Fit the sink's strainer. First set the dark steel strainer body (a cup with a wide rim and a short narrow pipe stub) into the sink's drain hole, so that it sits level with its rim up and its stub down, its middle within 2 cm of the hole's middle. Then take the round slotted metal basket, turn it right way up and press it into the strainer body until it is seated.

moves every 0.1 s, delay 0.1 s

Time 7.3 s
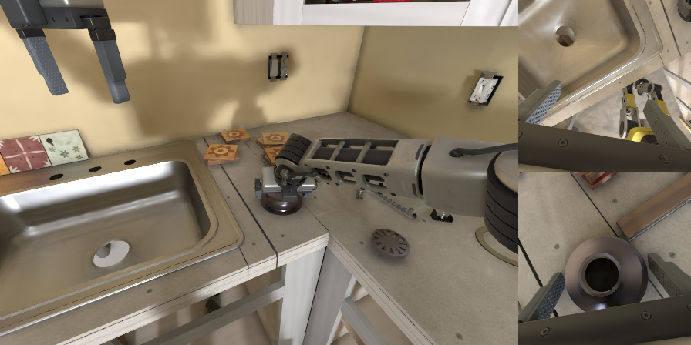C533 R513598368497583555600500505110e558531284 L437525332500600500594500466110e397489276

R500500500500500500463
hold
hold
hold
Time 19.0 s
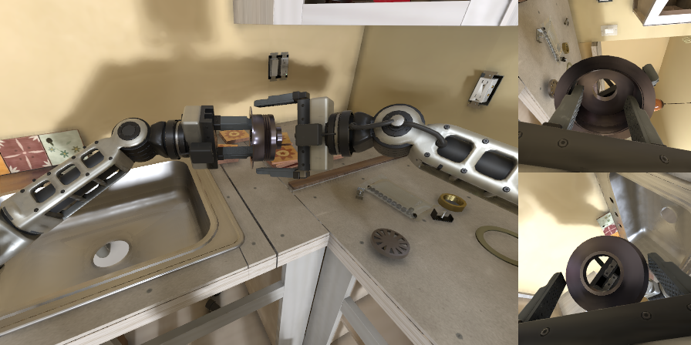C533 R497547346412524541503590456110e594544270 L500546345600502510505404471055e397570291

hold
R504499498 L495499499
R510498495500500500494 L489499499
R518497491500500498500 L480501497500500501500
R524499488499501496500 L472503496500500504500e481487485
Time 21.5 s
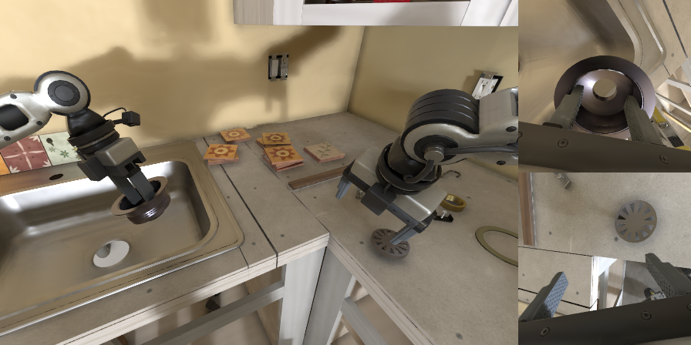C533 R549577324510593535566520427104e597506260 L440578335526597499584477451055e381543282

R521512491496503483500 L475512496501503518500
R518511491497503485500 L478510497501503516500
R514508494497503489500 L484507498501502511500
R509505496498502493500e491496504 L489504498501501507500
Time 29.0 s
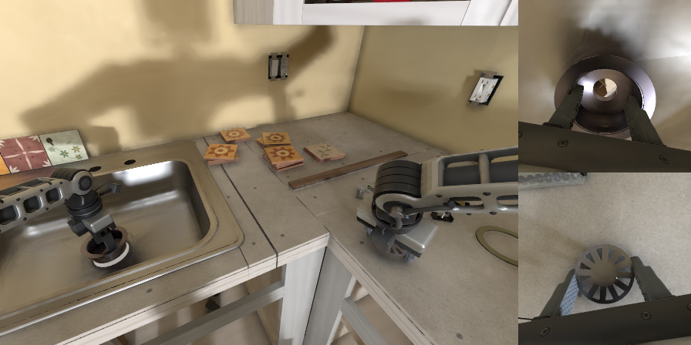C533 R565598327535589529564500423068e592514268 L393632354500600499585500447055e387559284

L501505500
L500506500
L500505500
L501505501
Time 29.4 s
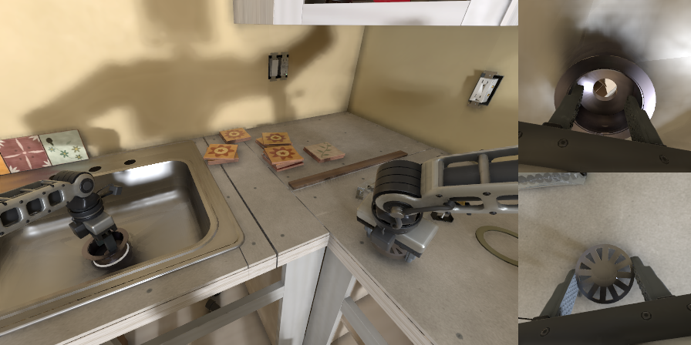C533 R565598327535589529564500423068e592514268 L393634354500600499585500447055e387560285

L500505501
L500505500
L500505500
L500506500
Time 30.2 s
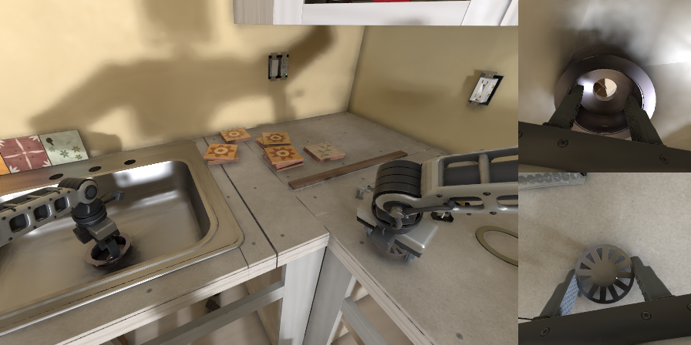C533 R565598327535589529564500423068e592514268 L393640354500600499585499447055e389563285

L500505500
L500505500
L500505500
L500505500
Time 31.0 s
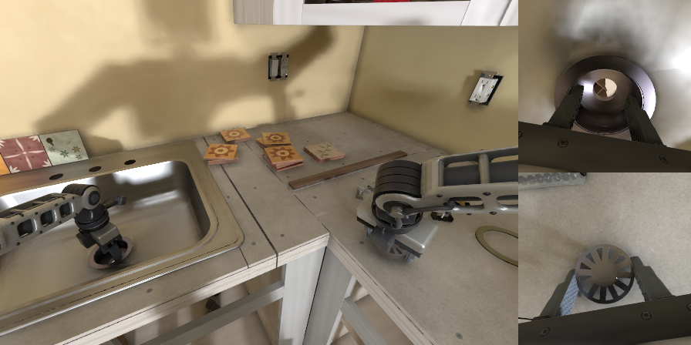C533 R565598327534589529564500423068e592514268 L393644354500600500585500447055e390565286

L501509499
L500501500
hold
L500501500500500500500
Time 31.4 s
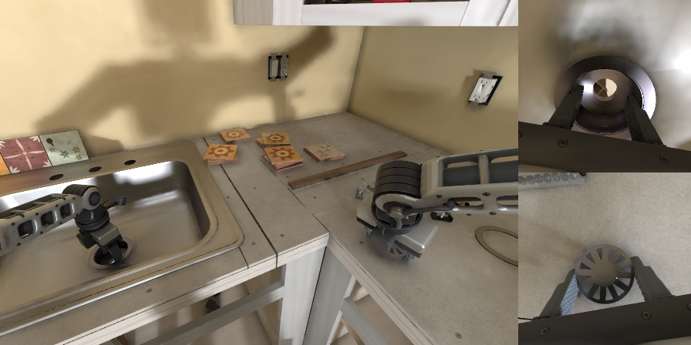C533 R565598327535589529564500423068e592514268 L393644354500600500585500447055e391565286

L501501499500500500500
hold
hold
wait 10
L500501499499500499490
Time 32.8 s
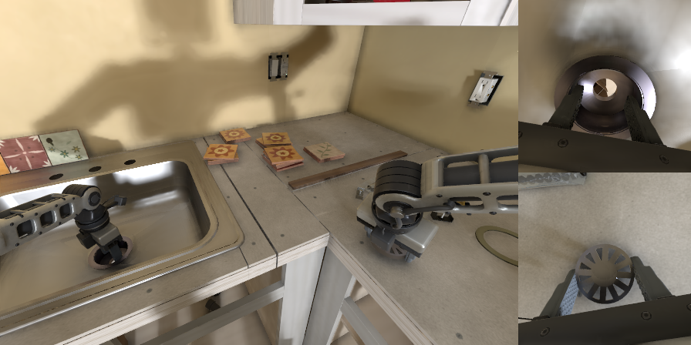C533 R565598327534589529564500423068e592514268 L393644354499600500585501447055e390565286

L500501499499500499490
L500500500500500500481
hold
hold
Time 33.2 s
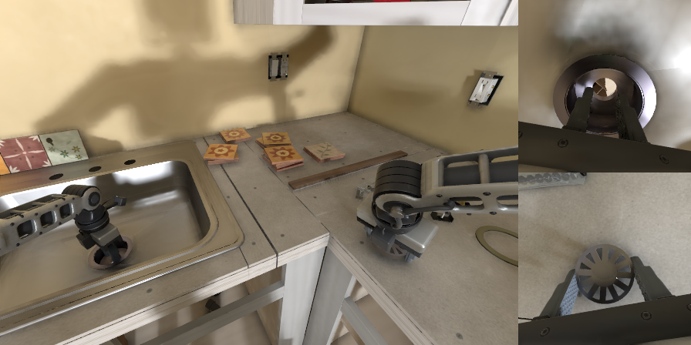C533 R565598327535589529564500423068e592514268 L393644354500600500585500447026e390565286

hold
R500497500 L500498500
R500492500 L500494500
R499483500500500501500 L500486500
R496474501500500502500 L500476500
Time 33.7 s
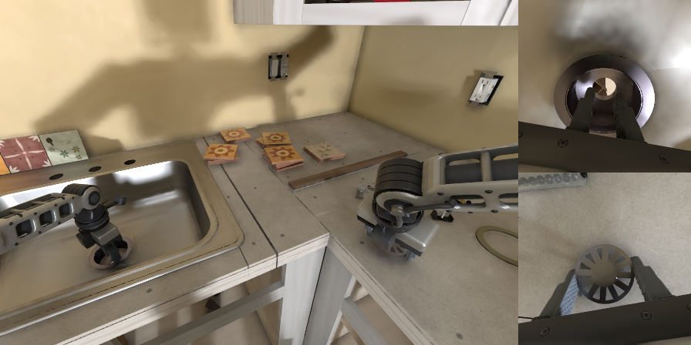C533 R565597327534589529564500423068e592513268 L393643354500600500585500447026e390565285

R491471502499501505500 L500466500
R484474503499501508500 L500458500
R478481505499501512500 L500451500
R471488507498502516500 L500446500
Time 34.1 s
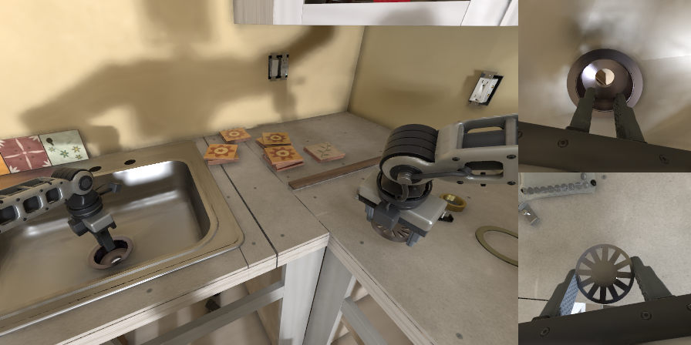C533 R560585328526592528563505423068e593509265 L393627354500600500585500447026e385555283

R467493508498502518500 L501446500500500499500
R466494508498501519500 L504449500499500497500
R466494508499501519500 L509455499499499494500
R466494508498502519500 L516463498498499491500
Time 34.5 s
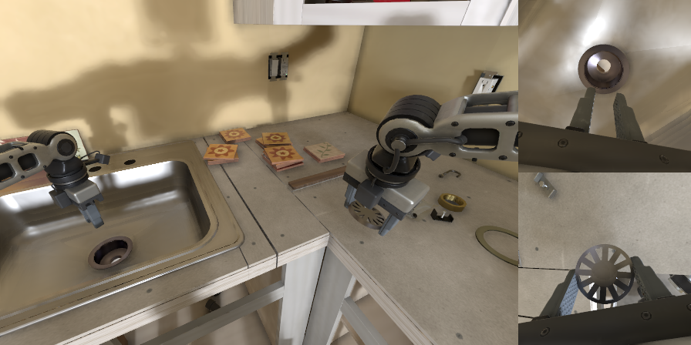C533 R546581332502597524558519421068e593513267 L395604354502600500585498448026e382548282

R465493508498502519500e497510506 L523471498498498487500
R465493507498502519500 L529478498498497483500
R466492507499502519500 L531482497497497482500
R466492508499502519500 L532483497497498482500
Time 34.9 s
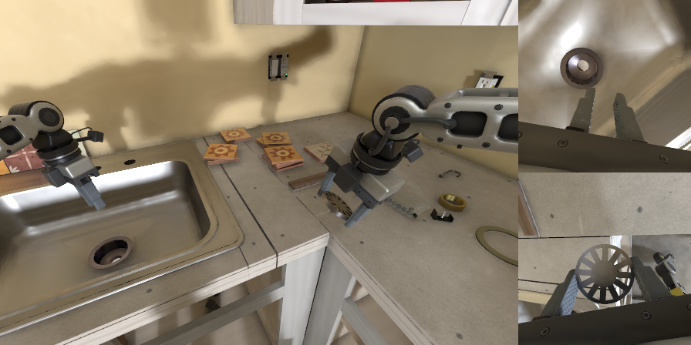C533 R534579334479595522550530419068e592516269 L403593353519598498585483450026e382547283

R466492509498502519500 L532483498498498481500
R466493508498501518500 L532482497498497481500
R467492507498501518500 L532482497497497481500
R467491507498502518500 L533481497497497481500
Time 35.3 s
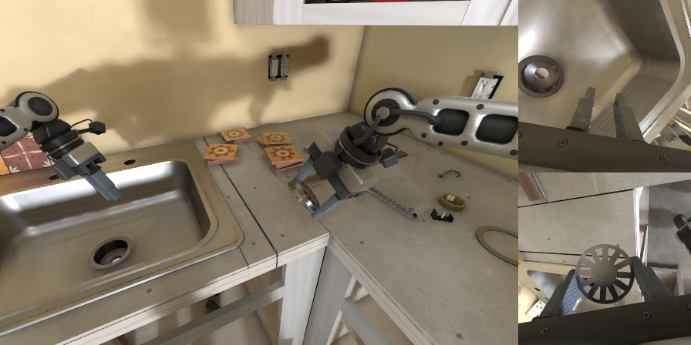C533 R517575338452585520537541416068e590526272 L418585351548588496578456455026e383548283

R467491508498502519500 L532481498497497481500e499500497
R467491508499502519500 L532480497498497481500
R467490508499502519500 L531479498498497480500
R468490508498502519500 L531480497497497480500
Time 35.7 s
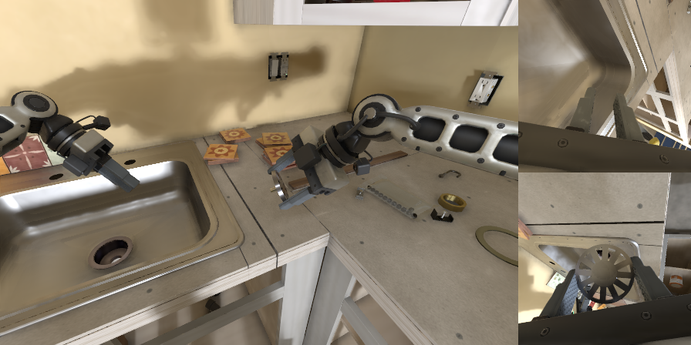C533 R505572341433572519525546415068e588532275 L431578350568574495566437459026e382548282

R467490508498502519500 L531480498497497481500
R468490508498502519500 L531479498498497481500
R468489508499502518500 L531479498498498481500
R468490509499502518500 L529480498498498481500
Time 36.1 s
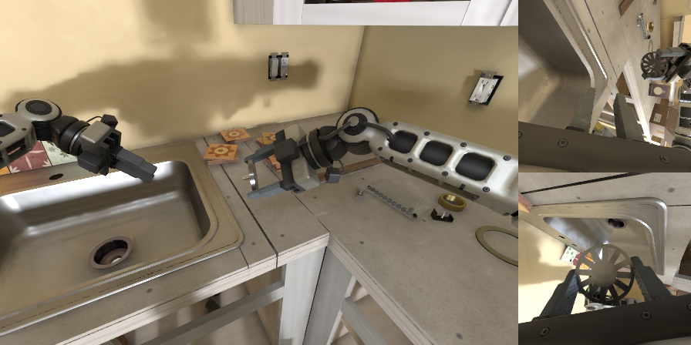C533 R491568344417552519509548413068e582542277 L444569349586552496547419464026e382550281

R470490508498502518500 L527481498498497482500
R474491507498502516500 L525482498498497484500
R480492505499502512500 L520485499498498487500e506518500
R487495504500501508500 L513490499499499491500e507518502
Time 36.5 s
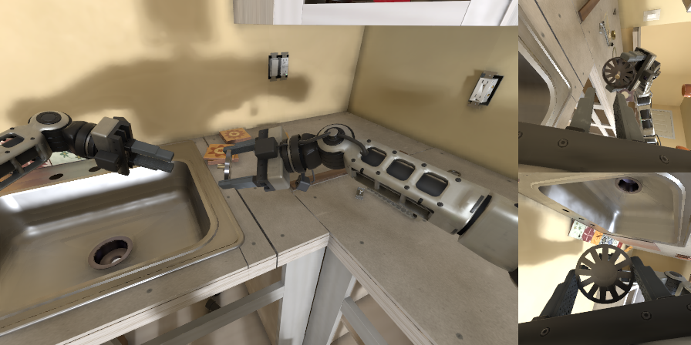C533 R478563348407530521495546411068e573552279 L456561348596528498526409468026e383555281

R493498502500500505500 L507495499500499495500e504512500
L503498500500500498500
hold
hold
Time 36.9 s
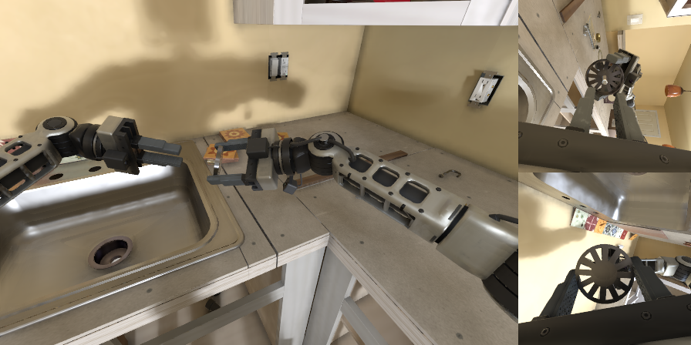C533 R475562349405522521490545411068e570555279 L459558348598519499518406470026e385561281

hold
L503501500
L508502499
L515503499
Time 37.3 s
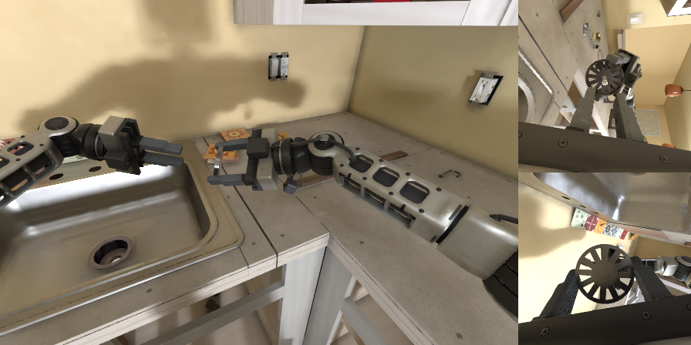C533 R475562349405522521491545411068e570555279 L460558348598519499518406470026e385561281

L520504499
L523504499
L524505499
L522504500
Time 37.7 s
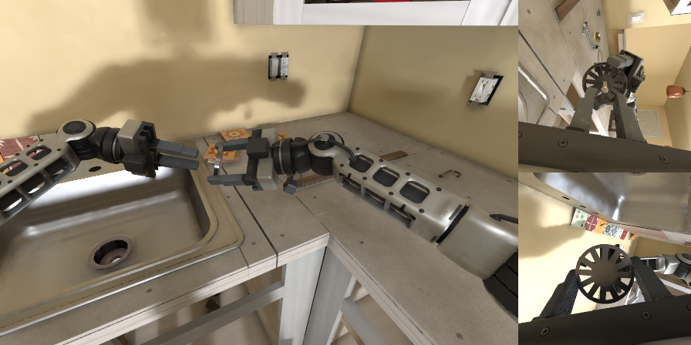C533 R475562349405522521491545411068e570555279 L470560348598519499518406470026e389565284

L518504500
L513503500
L508501500
hold
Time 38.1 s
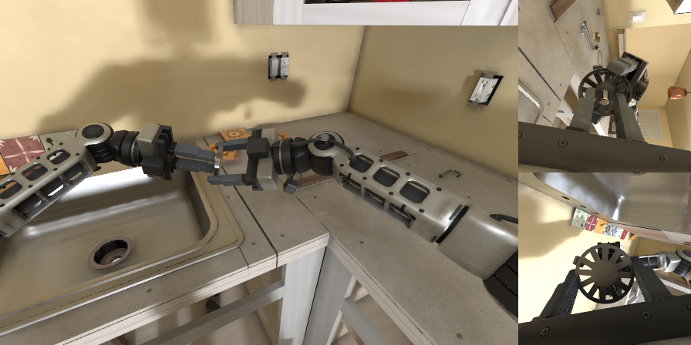C533 R475562349405522521491545411068e570555279 L476561348598519499518406470026e391567286

hold
L500500500500500500474
hold
hold
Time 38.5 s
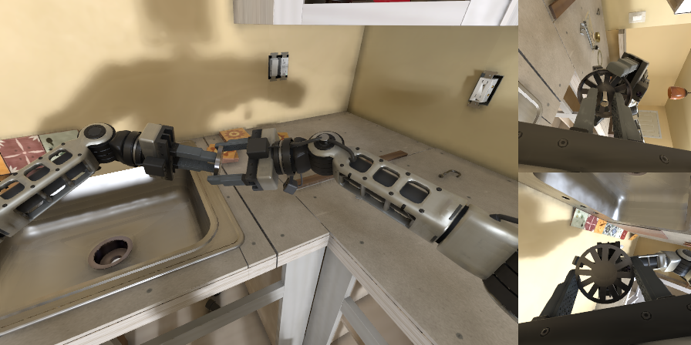C533 R475562349405522521491545411068e570555279 L476561348598519499518406469009e391567286

hold
hold
hold
R500500500500500500536
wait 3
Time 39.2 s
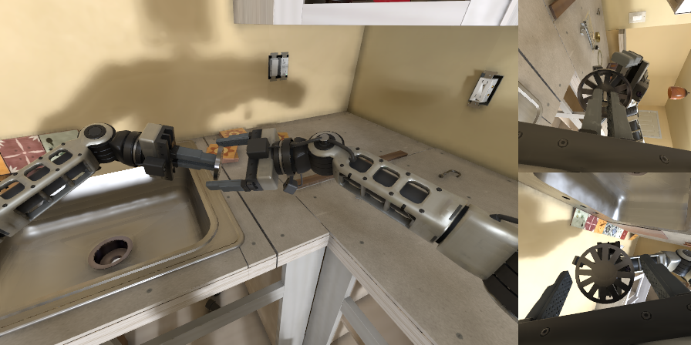C533 R475562349405522521491545411104e570555279 L476561348598519499518406470008e391567286

R502499500 L497499500
R507498499 L491498500
R515496497e516496495 L483498500500500502500
R524494494 L474499500500500504500
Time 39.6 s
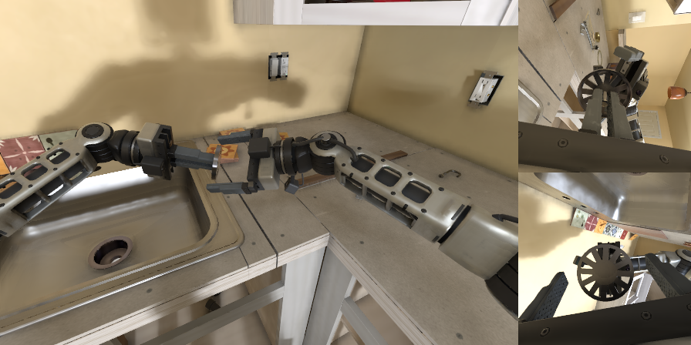C533 R476562348405522521491545411104e571555279 L475561348598519499518406470008e390566285

R531493493 L469502501500500507500
R534492492 L468507501500500511500e488479495
R529493493 L470511502500500514500e489476497
R520495495 L472514502500500517500
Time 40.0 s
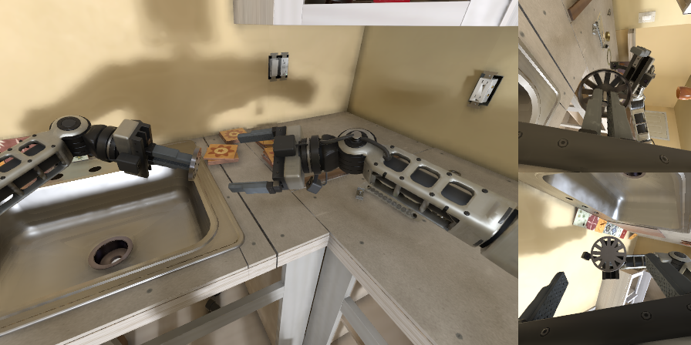C533 R488559346405522522490545411104e582554275 L463562348596529499528409470008e386560282

R510498497 L473516502500500519500
R504499499 L473517502500500520500
L473517503501500520500
L473517503501501519500
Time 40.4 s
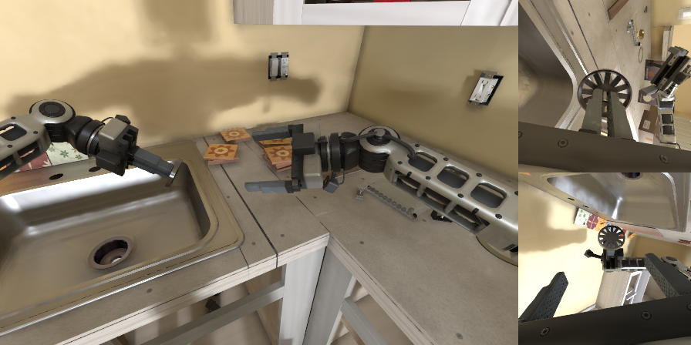C533 R494557344405522521490545411104e586554273 L451568349585553499551419469008e383551282

L473516502500501519500
L474516502500500519500
L473515502500500519500
L472515502500500519500
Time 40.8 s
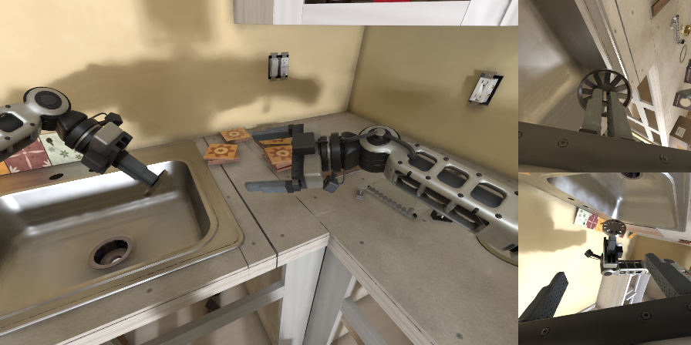C533 R494557344405522521491545411104e586554273 L438576350564577499573439469008e383548283

L472515502500500519500
L472515502501500519500
L472515502501500519500
L471514502500500520500
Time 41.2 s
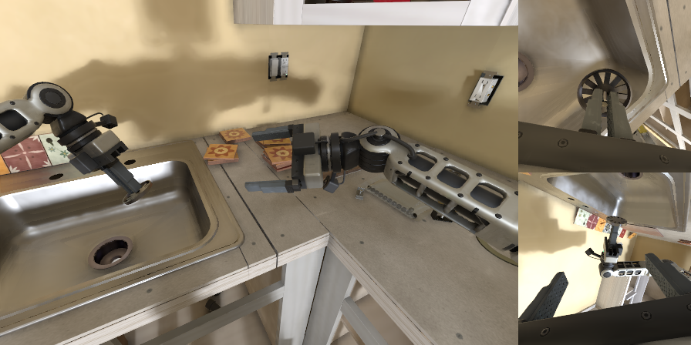C533 R494558344405522521491545411104e586554273 L426583351540592500587462468008e383547284

L471513503500500519500
L472513503500500519500
L472517502501501517500
L472522502501501514500
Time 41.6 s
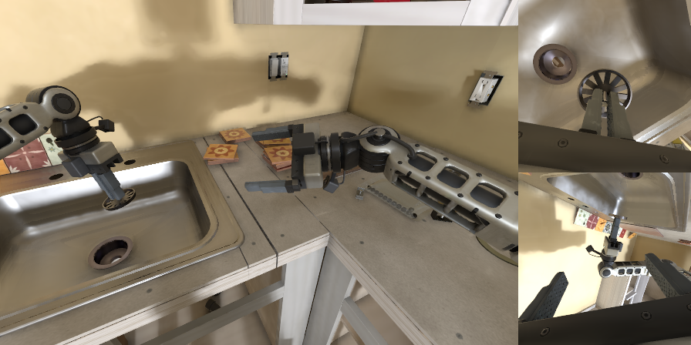C533 R494558344405522521491545411104e586554273 L415588352517599500594484469008e384548285

L471529502500500510500
L472536502500500506500
L473542502500500503500
L474545502
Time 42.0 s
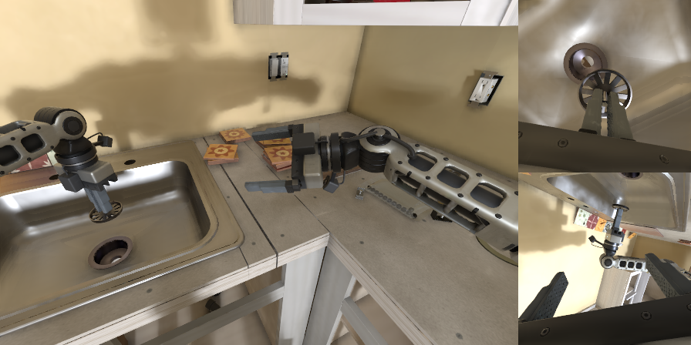C533 R494557344405522521491545411104e586554273 L403600353501600500595499468008e383548284

L478545502
L485544501
L491540501
L496536500
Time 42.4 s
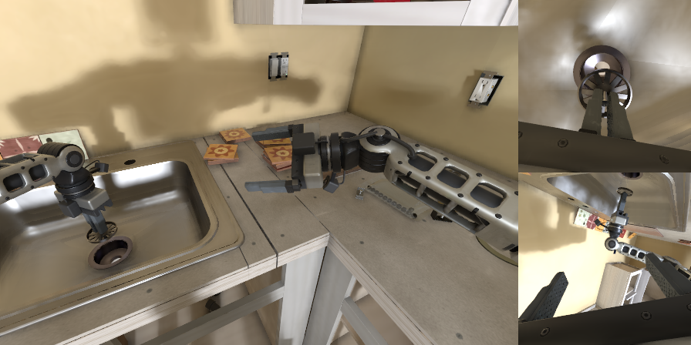C533 R494558344405522521491545411104e586554273 L394619354501600500595499468008e384553283

L499528500
L500519500
L500509500
L500503500
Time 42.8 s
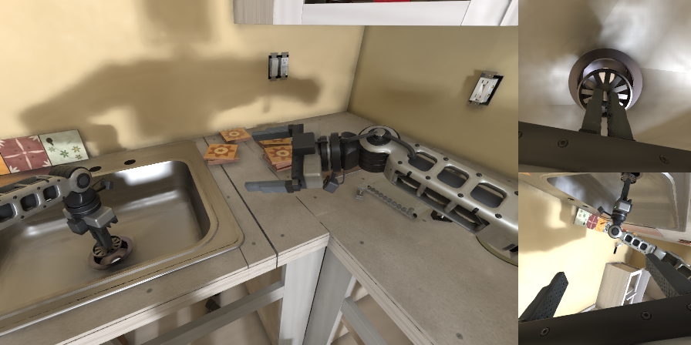C533 R494558344405522521491545411104e586554273 L393631354501600500595499468008e386559284

L500500500500500501500
hold
hold
L501501500
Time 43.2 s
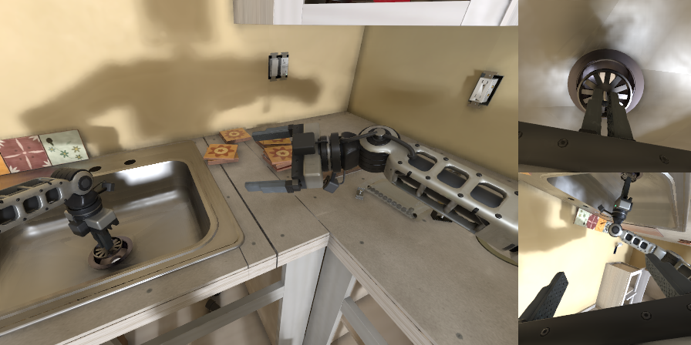C533 R494557344405522521491545411104e586554273 L393632354500600500595500468008e387559284

L501503501
L501505501
L501506501
L501506500
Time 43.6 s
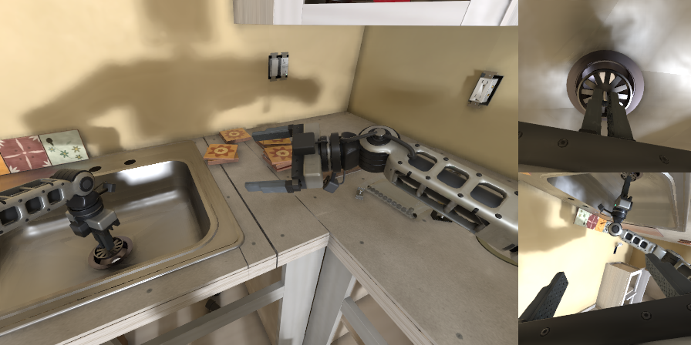C533 R494558344405522521491545411104e586554273 L393634354500600500595500468008e387560285

L500506500
L500506500
L500506500
L500505500
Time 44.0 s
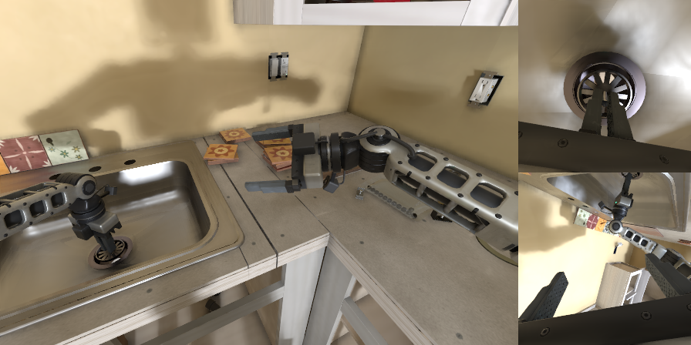C533 R494557344405522521491545411104e586554273 L394636354500600500595500468008e388562285

L500505500
L500506500
L500506500
L500506500
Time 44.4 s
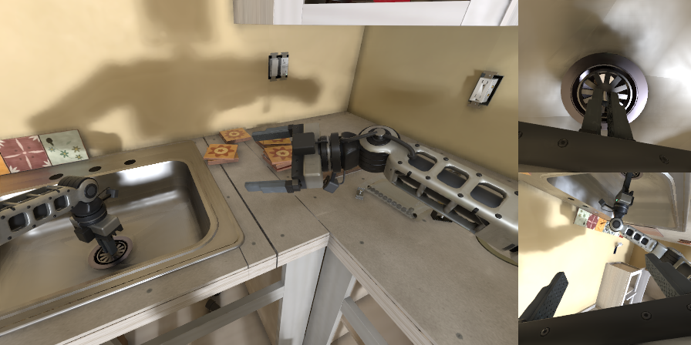C533 R494557344405522521491545411104e586554273 L393638354500600500595500468008e389563285

L500505500
L500505500
L500506500
L500506500
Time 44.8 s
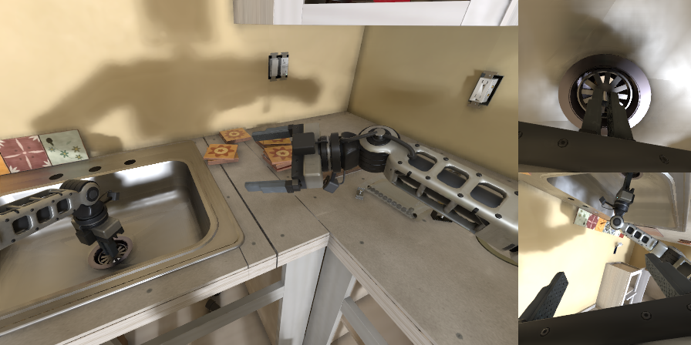C533 R494557344405522521491545411104e586554273 L393641354500600500595500468008e389564285

L500506500
L500505500
L500505500
L500505501
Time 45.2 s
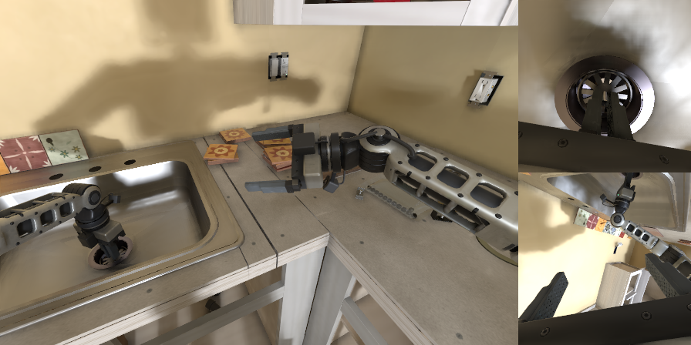C533 R494557344405522521491545411104e586554273 L393643354500600500595500468008e390565286

L500506501
L500507500
L500510500
L500512500
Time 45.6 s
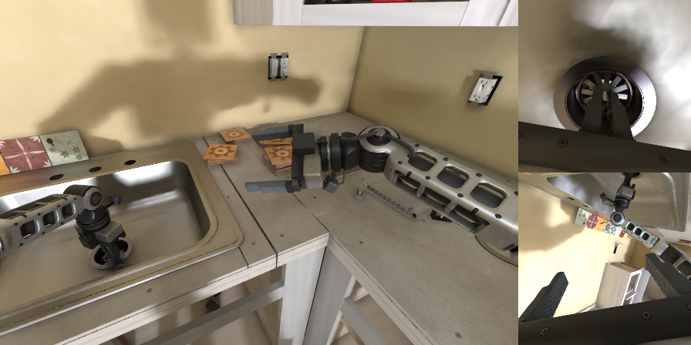C533 R494557344405522521490545411104e586554273 L393644355500600500595500468008e391566287

L500501501
hold
hold
L500501500
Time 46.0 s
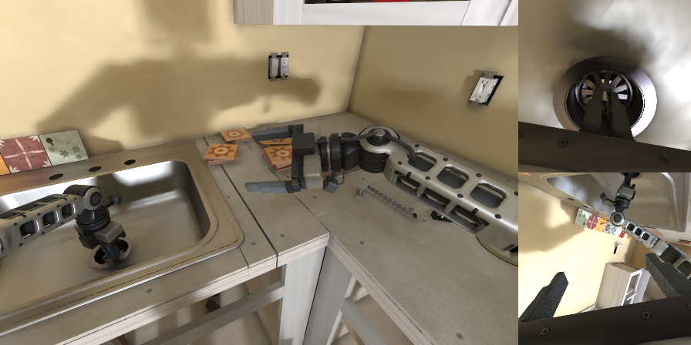C533 R494558344405522521491545411104e586554273 L394644354500600500595500468008e391566286

hold
hold
L500501500500500500515
hold
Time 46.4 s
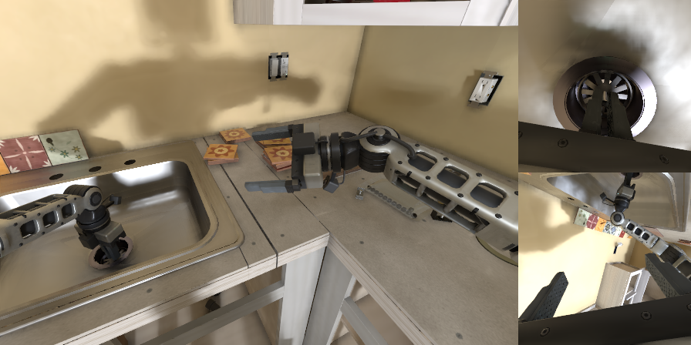C533 R494557344405522521491545411104e586554273 L393644354500600500595500468008e391566286

hold
hold
hold
L500497500
L500492500
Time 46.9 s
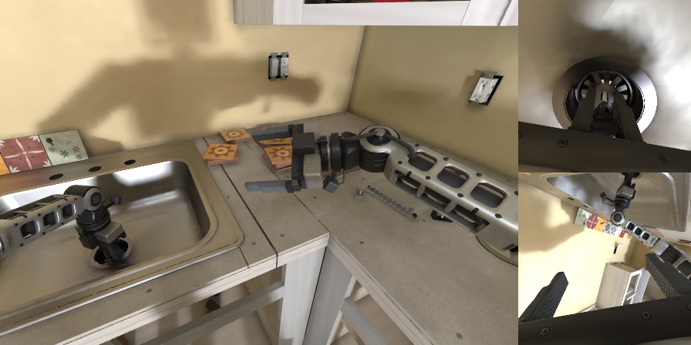C533 R494557344405522521491545411104e586554273 L393645354500600500595500468023e391566286

L500485500
L500478500
L500469500
L500461500500500500540
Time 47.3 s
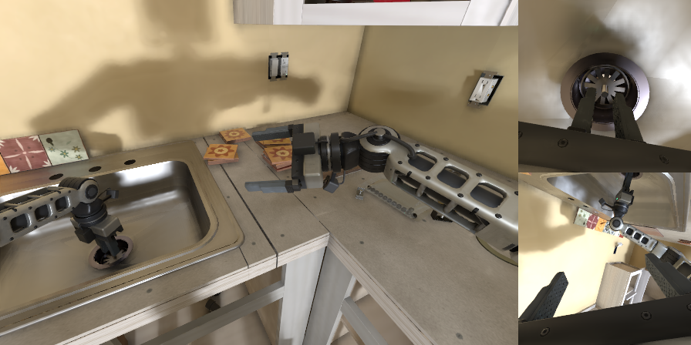C533 R494557344405522521491545411104e586554273 L393635354500600500595500468023e388561285

L500454500500500500540
L500449500500500499540
L500447500500500499540
L500448500500500500540
